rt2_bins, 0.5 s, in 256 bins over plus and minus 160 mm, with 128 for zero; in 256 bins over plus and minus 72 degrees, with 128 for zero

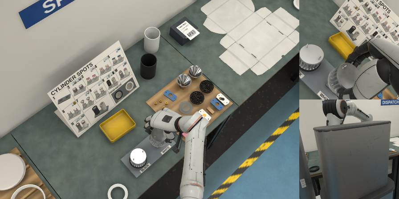R 433 -351 128, -1 1 -100, 99 13 -1, 68, tips 22 21 177, 34 111 178, 8 112 178, -14 61 79, -31 59 72. Base. Camera 156 124 1566, 27 -36 -89, -75 -66 4

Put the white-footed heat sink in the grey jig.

0 126 122 107 128 128 129 155 128 128 128 128 128 128 128 128 128 128 128 128 128 128 128 128 128 128
